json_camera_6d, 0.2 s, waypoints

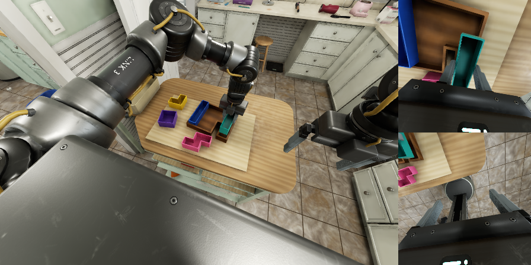R 280 57 328, 0 54 84, 92 33 -21, 110. L 147 -68 663, 0 54 84, 89 39 -25, 42. Base. Head 23 57. Camera 633, 0 -54 -84
{"right": {"position": [0.280, 0.057, 0.328], "rotation": [0.387, -0.777, 0.497, 0.922, 0.326, -0.207], "gripper": 0.110}, "left": {"position": [0.147, -0.068, 0.663], "rotation": [0.460, -0.746, 0.483, 0.888, 0.385, -0.251], "gripper": 0.042}, "base": [0.000, 0.000, 0.000], "head": [0.397, 0.999]}

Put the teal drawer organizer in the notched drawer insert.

{"right": {"position": [0.279, 0.057, 0.328], "rotation": [0.387, -0.777, 0.497, 0.922, 0.326, -0.207], "gripper": 0.110}, "left": {"position": [0.147, -0.068, 0.664], "rotation": [0.454, -0.748, 0.484, 0.891, 0.380, -0.248], "gripper": 0.039}, "base": [0.000, 0.000, 0.000], "head": [0.395, 0.999]}
